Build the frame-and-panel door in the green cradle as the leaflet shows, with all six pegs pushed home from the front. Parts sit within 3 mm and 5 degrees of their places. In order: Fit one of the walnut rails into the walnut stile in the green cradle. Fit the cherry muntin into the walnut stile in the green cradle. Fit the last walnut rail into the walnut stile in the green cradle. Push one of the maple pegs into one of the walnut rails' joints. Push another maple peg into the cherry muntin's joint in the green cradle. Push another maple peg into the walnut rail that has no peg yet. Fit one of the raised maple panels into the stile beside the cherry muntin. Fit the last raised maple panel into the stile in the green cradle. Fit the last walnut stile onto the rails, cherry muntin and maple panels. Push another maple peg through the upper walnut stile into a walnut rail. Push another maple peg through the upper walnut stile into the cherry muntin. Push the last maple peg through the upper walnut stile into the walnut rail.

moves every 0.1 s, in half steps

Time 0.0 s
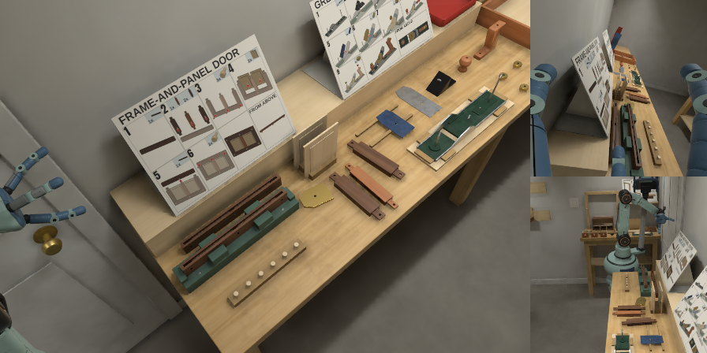C555 R380663367581507558555524420142t500418647i571541647m429541647e391618287

hold
R512502507501502502500
R534508518501504504500
R558512530504508505500
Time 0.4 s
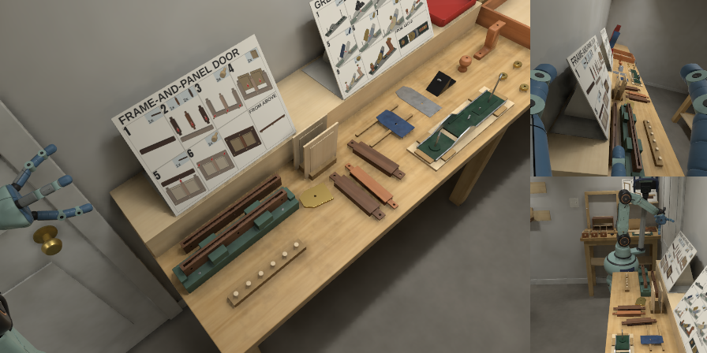C555 R385664370582508556553525419142t500418647i571541647m429541647e391618287

R580518540504510507500
R596522546505512511500
R605524548506514513500
R609526549506516515500
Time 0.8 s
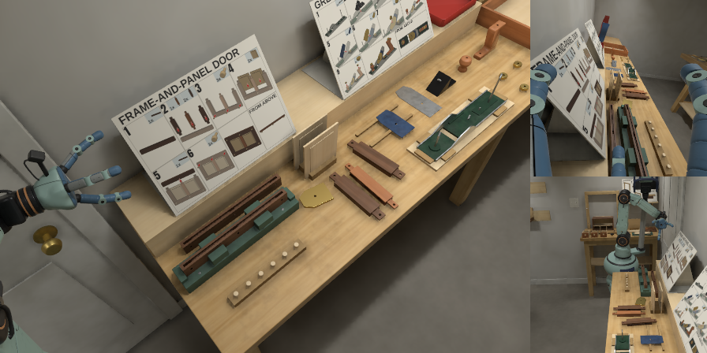C555 R406669380587512548542533415142t500418647i571541647m429541647e391618286

R613528549507516517500
R613530547509516518500
R614532543510518522500
R613534541511520526500
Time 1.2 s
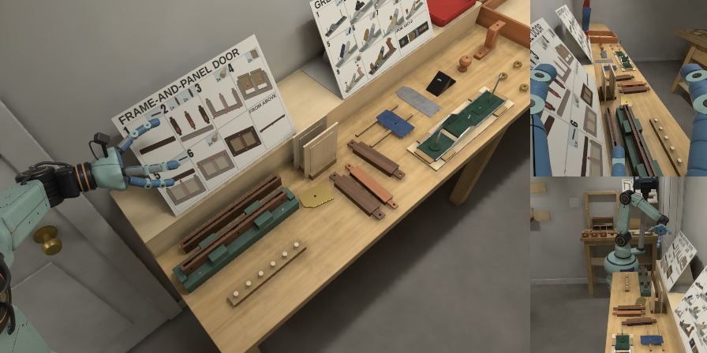C555 R431676389590523537524543413142t500418647i571541647m429541647e390618292

R612536537514520527500
R613540533517524533500
R616546528520526542500
R612552521524530549500
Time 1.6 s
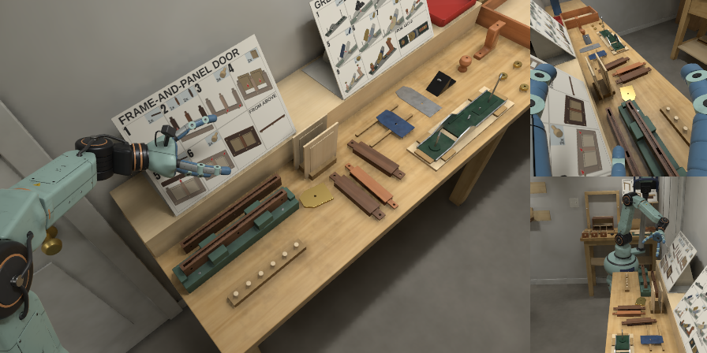C555 R455685396587543524495557418142t500418647i571541647m429541647e392621301

R607558512528534557500
R597564504531536560500
R585568499534536563500
R579572495540538562500
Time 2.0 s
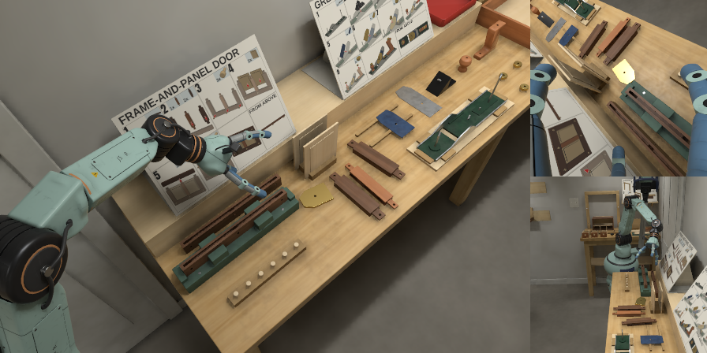C555 R474701396566573517448561441142t500418647i571541647m429541647e400625310

R580574490544544560500
R584576487545548556500
R583576485544548548500
R576572483540546541500
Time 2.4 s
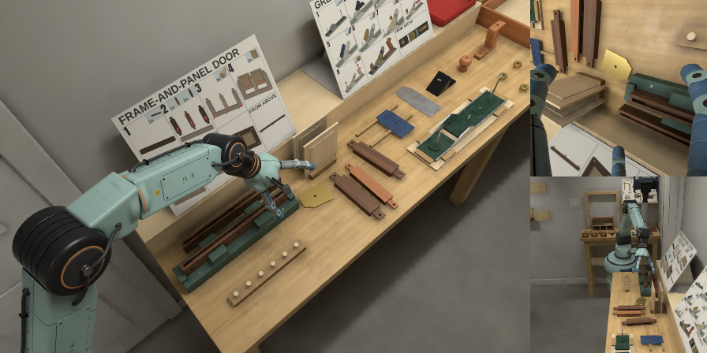C555 R491718394541587526412546485142t500418647i571541647m429541647e412632315

R560562485534540532500
R544550488525532522500
R528536490517522516500
R515520496511512509500
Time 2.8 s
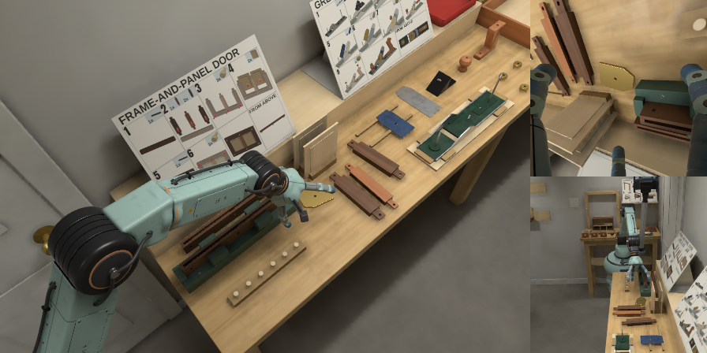C555 R500727392533589533406531511142t500418647i571541647m429541647e421637316

R506508498505506503500
hold
hold
hold
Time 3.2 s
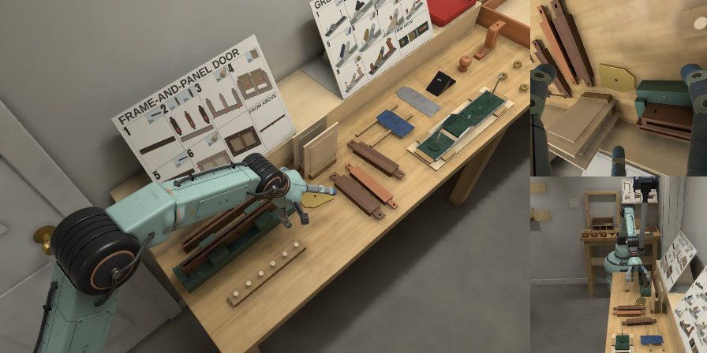C555 R500728392533588533406531513142t500418647i571541647m429541647e422637317

R500496500
R500484500e500484500
R500468500e500468500
R501454502e500456500
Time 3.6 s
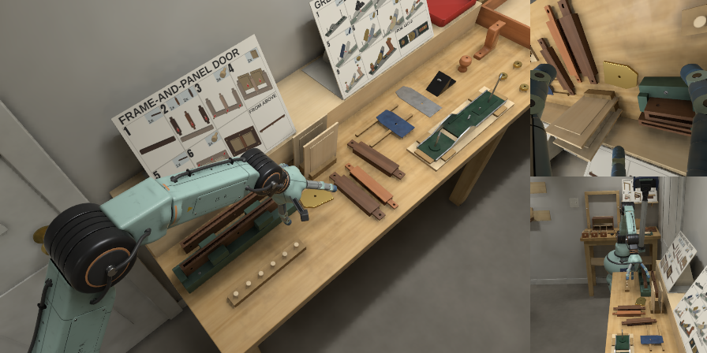C555 R500723392533588534406531512142t500418647i571541647m429541647e422634316

R501446502e499454498
R501448502e500452500
R501454502e502454501
R501456502e502452501
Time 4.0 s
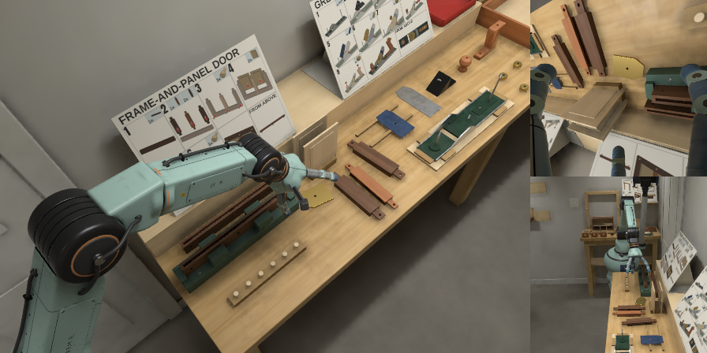C555 R500711392533588534406531512142t500418647i571541647m429541647e422623316

R501460502e502450501
R501458502502500499500e505448503
R501456502e505446503
R500458500e505446503
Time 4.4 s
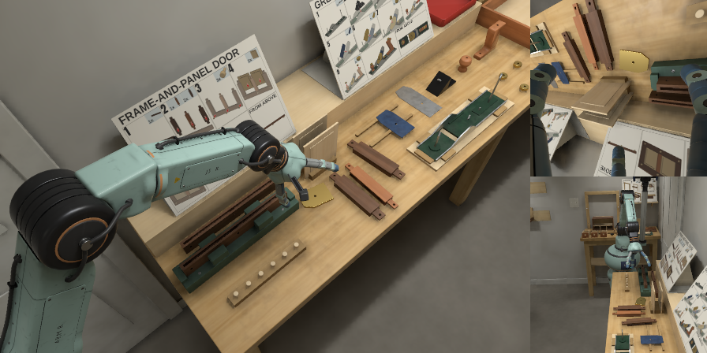C555 R500702392534588534406531513142t500418647i571541647m429541647e422612317

R499466498e508448506
R499482496498500501500e511452509
R499498496e508472508
R498508499498500501500
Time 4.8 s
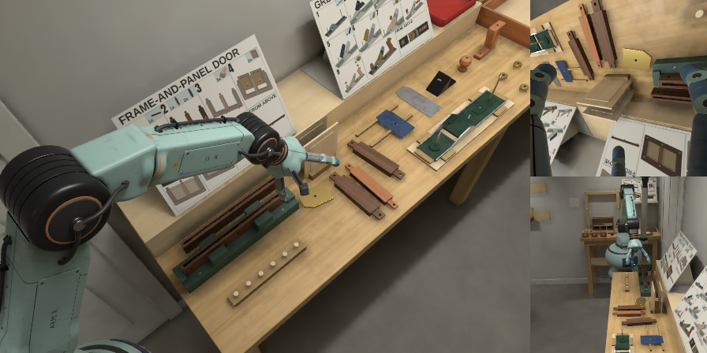C555 R501699392533588534406531512142t500418647i571541647m429541647e424602318

hold
R496490495
hold
hold
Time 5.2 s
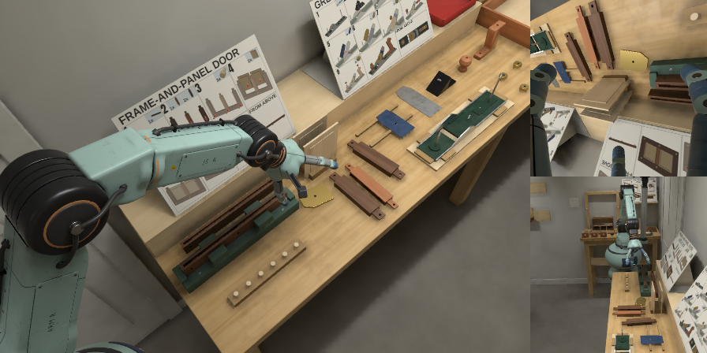C555 R500699391533588533406531512142t500418647i571541647m429541647e424603318

B499498501
B496495504
B491491507
B487487509
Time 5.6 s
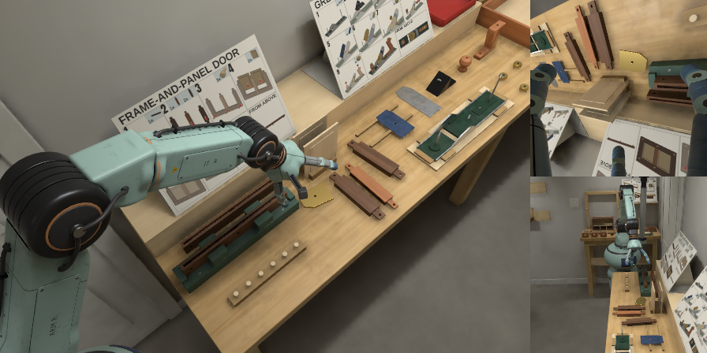C555 R499699390533588534406531511142t500418647i571541647m429541647e425603316

B484483512
B481479515
B477475518
B474472520
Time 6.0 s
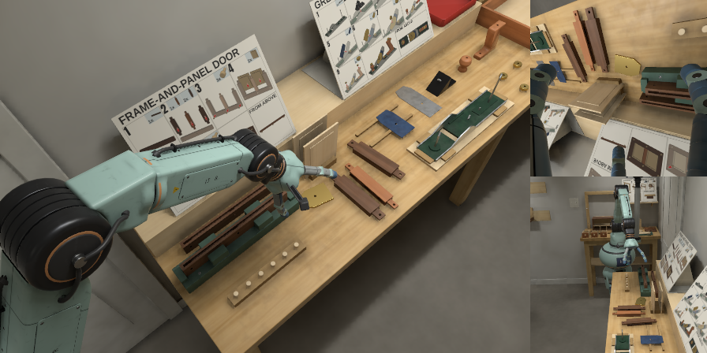C555 R498699383531588535405531506142t500418647i571541647m429541647e427603306

B472469522
B469467524
B468465525
B466463526
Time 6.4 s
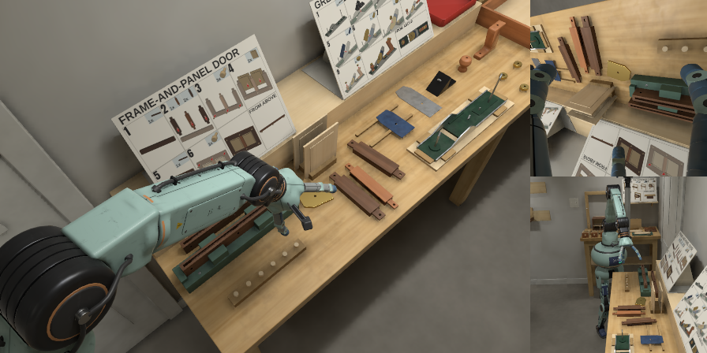C555 R497699371529588538405531500142t500418647i571541647m429541647e431603290

B465462527
B464461528
B465461528
B464461528
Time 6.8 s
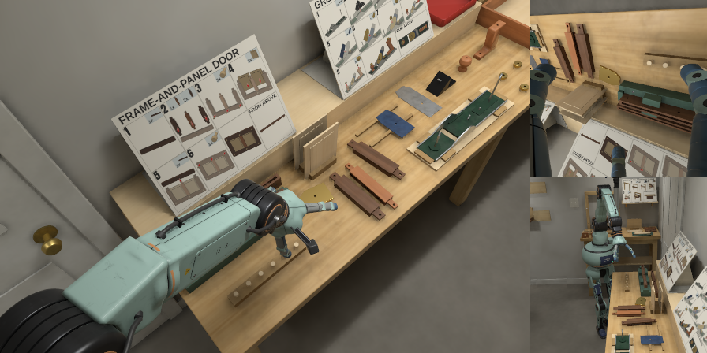C555 R496699359525588540405531492142t500418647i571541647m429541647e437603272

B465461528
B466463527
B467464526
B470467523
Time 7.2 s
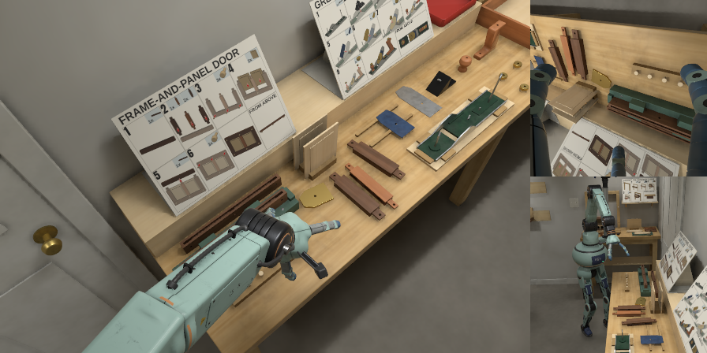C555 R497699346522588542406531484142t500418647i571541647m429541647e445603256

B472469522
B474471521
B476475518
B479478516
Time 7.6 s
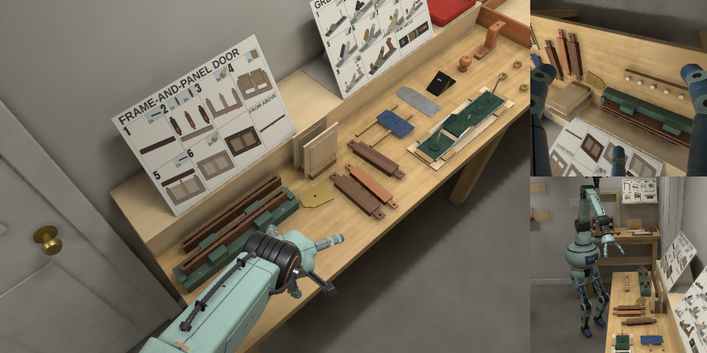C555 R498699337520588543407531479142t500418647i571541647m429541647e452603243

B483482513
B487486510
B491490507
B495494504
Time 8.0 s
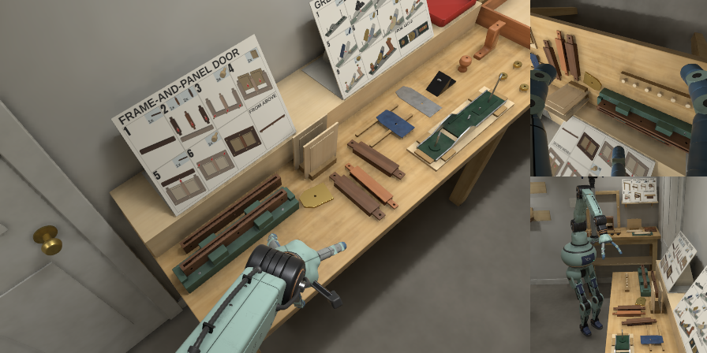C555 R499699333518588544408531476142t500418647i571541647m429541647e456603237

hold
B500498501
B502496502
B503493504
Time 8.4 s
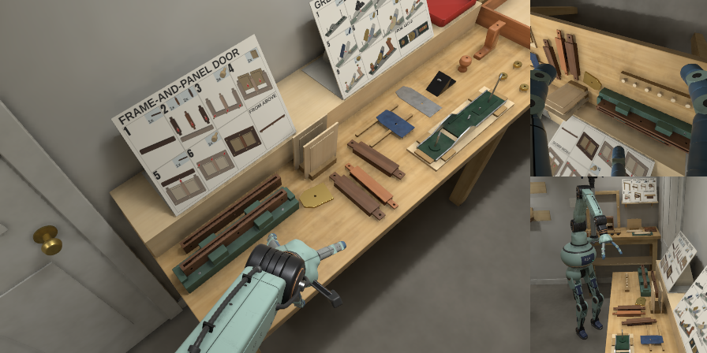C555 R499699334518588544408531475142t500418647i571541647m429541647e457603237

B505491505
B506488505
B507485506
B508483508
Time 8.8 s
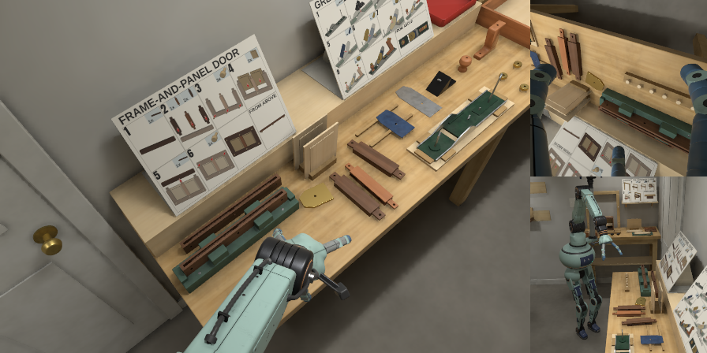C555 R502699337517588544409531474142t500418647i571541647m429541647e461603239

B509481510
B510479510
B512476511
B513474512
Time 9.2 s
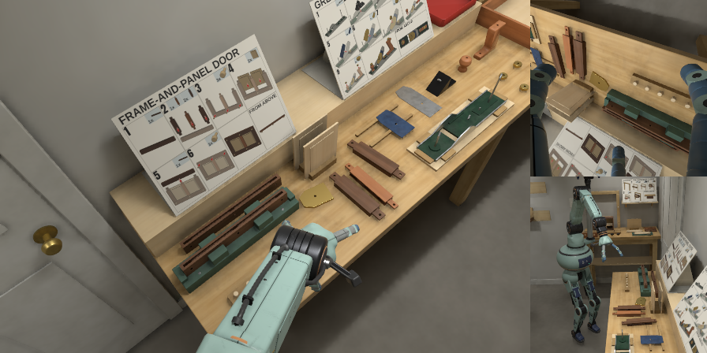C555 R507698343516588545410531471142t500418647i571541647m429541647e469603243

B514473513
B515471514
B516469515
B516467516
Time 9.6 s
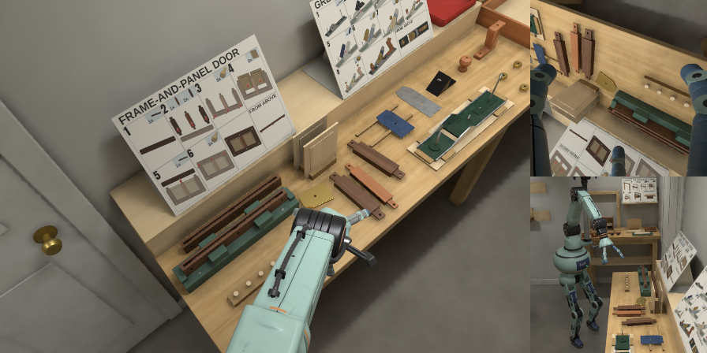C555 R514699351514588545411531467142t500418647i571541647m429541647e480603249

B517466517
B518465517
B519463517
B519463517
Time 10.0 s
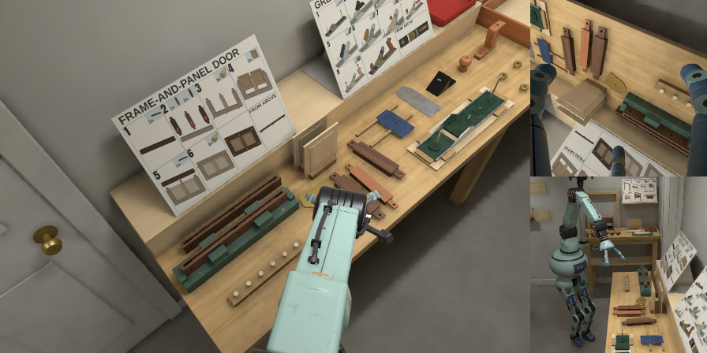C555 R522699361512588546413531462142t500418647i571541647m429541647e493603257

B519462518
B519461519
B520461519
B520461519
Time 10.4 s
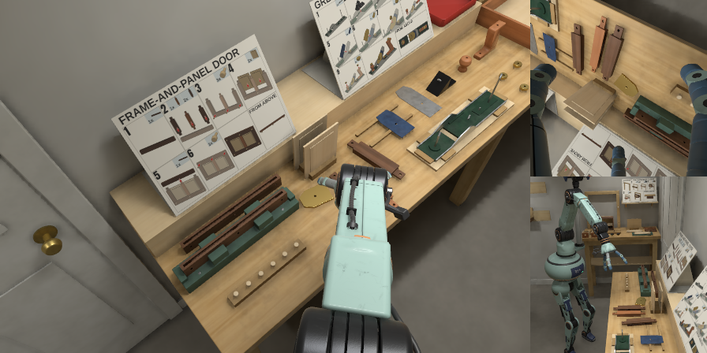C555 R530699371509588546415531458142t500418647i571541647m429541647e507603267

B520460519
B520460519
B520461519
B520461519
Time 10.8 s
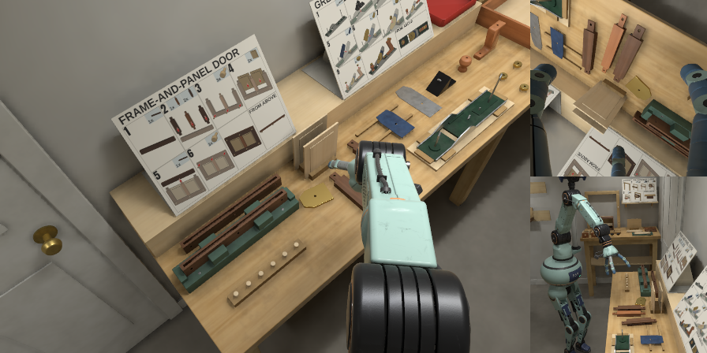C555 R538699383506588547418531453142t500418647i571541647m429541647e520603277

B520461519
B520461518
B519463517
B518464517
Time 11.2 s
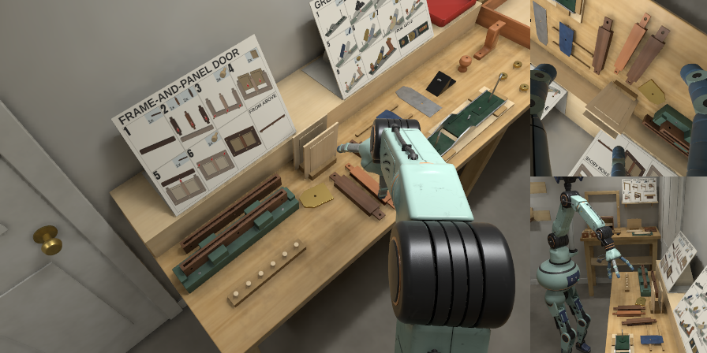C555 R544699395504588547420531448142t500418647i571541647m429541647e533603288

B517465517
B517466516
B517467516
B515470515
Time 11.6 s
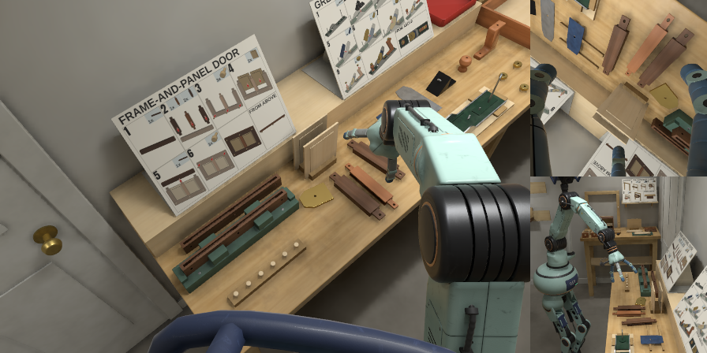C555 R549699406501588547423531444142t500418647i571541647m429541647e543603299

B515471514
B514473513
B513474512
B511477511
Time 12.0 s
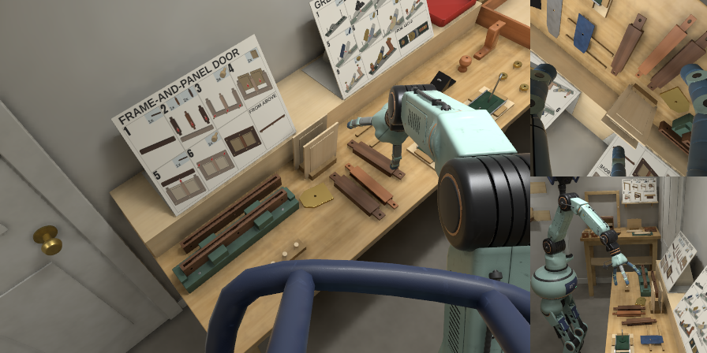C555 R553699414500588547425531441142t500418647i571541647m429541647e551603307

B510479510
B509481509
B508484508
B507486507
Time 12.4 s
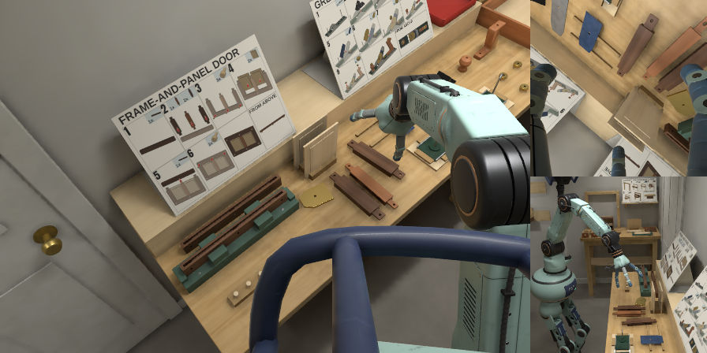C555 R555699420498588547427531439142t500418647i571541647m429541647e557603313

B506489505
B504491504
B503494503
B502496502
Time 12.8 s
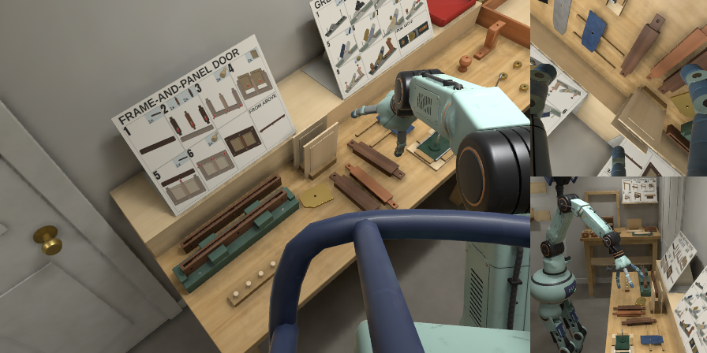C555 R556699423498588547427531439142t500418647i571541647m429541647e559603317

hold
hold
hold
R502522506492500500500t500508500i493496500m507496500
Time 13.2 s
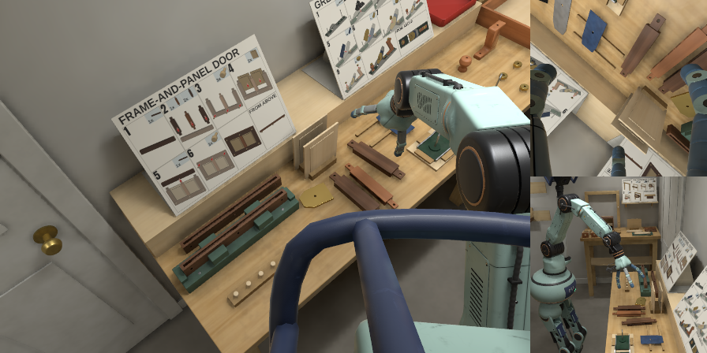C555 R556699423498588547427531438142t500418647i570541647m429541647e560603317

R502546514484500500500t500512500i490494500m510494500
R502568520477500498500t500511500i490495500m510495500
R502580522473500499500t500508499i491495499m509495499
R502588522471502500500t500506500i491495500m509495500
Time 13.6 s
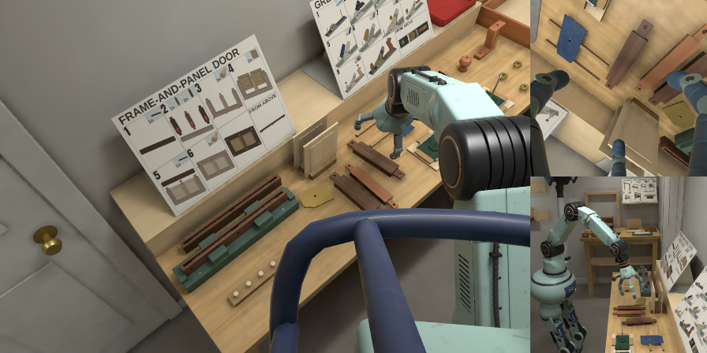C555 R557714426498596529427519434116t500433647i557533647m443533647e560613329

R504588522473502499500t500505500i491494500m509494500
R504588522472500497500t500506500i490494500m510494500
R502586520474500497500t500507500i490494500m510494500
R501576518479500498500t500508500i491495500m509495500
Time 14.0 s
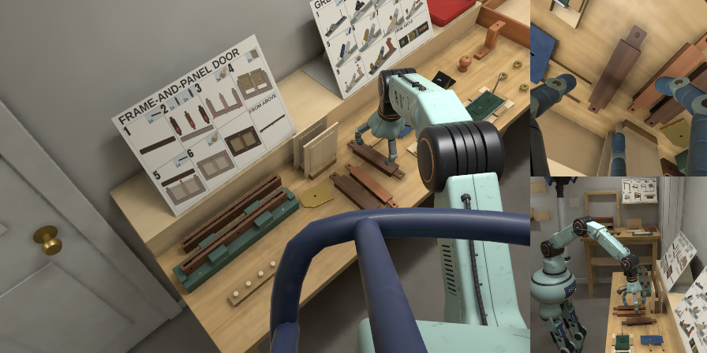C555 R557733430500600509427506432093t500441647i545526647m455526647e560633344

R502564514483500499500t500508500i496498500m504498500
R503548510487500499500t500508500i497498500m503498500
R502534506492502500500t500508500
R501520502t500503500i490494499m510494499
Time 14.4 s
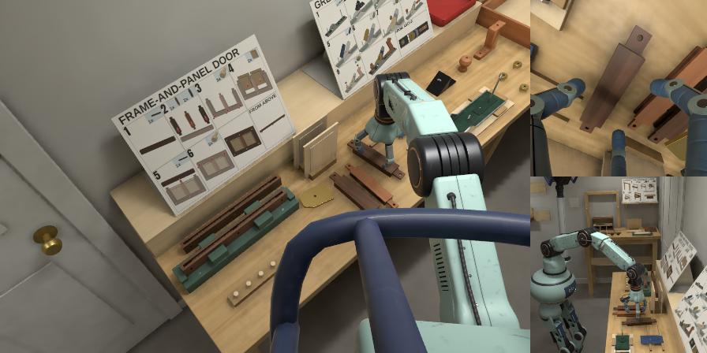C555 R558743432500600500427500432080t500451647i541524647m459524647e560647351

R500506500498500501500t500503500i499500500m501500500
Rm499501500
hold
R499502502i502501500
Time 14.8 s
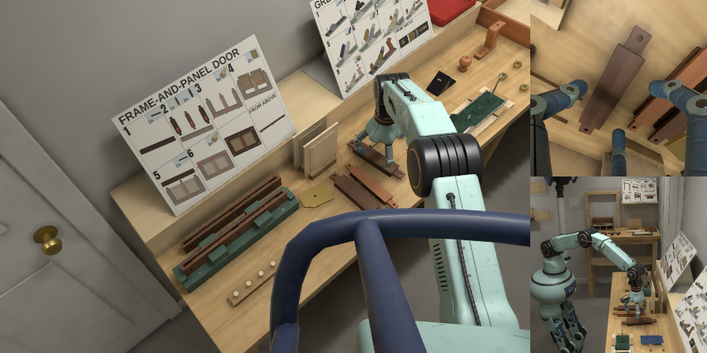C555 R558743432500600500427500432077t500453647i540523647m460523647e560649352

R493512510502498499500
R486524518
R489538513500498500500
R495544505
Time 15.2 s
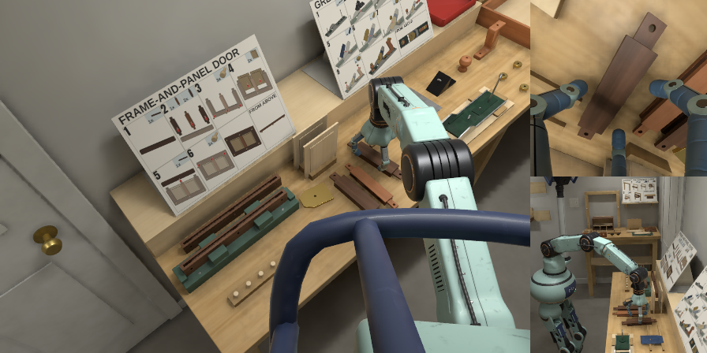C555 R556749435500600500428500431078t500453647i541524647m460523647e559655354

R500536500
R500528500
R500514500
hold
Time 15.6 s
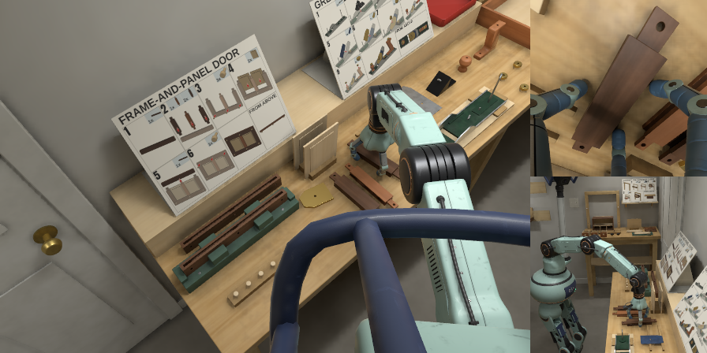C555 R555754435500600500428500431078t500453647i541524647m460523647e559659355

hold
Rt500511500i492495500m509495500
Rt500515500i488493500m512493500
Ri489493500
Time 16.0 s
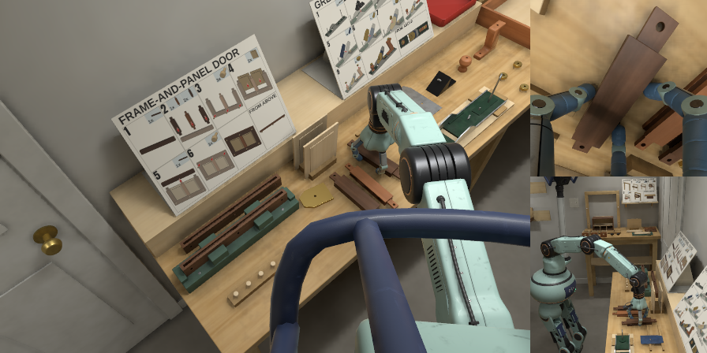C555 R555754435500600500428500431058t500464647i533519647m468519647e559658355

Ri493496500
Rt500507499i495497499m505497499
Rt500509498i493495499m506495499
Rt500512498i493494498m507493499
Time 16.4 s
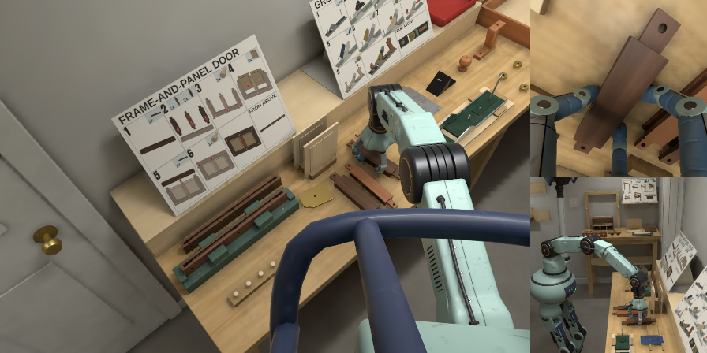C555 R555754435500600500428500431050t500466647i528518647m472518647e559658355

Rt500512497i493492498m507491499
Rt500513496i494490497m507490498
Rt500514495i495489497m506489497
hold
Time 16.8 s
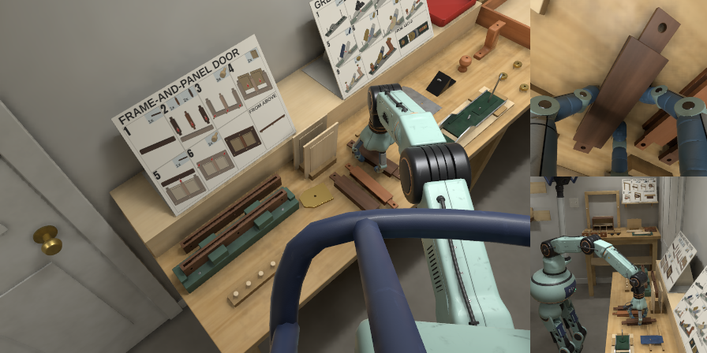C555 R555754435500600500428500431048t500467647i527517647m473517647e559658355

hold
R500468500
R496436499502506499500
R474424482514532504500
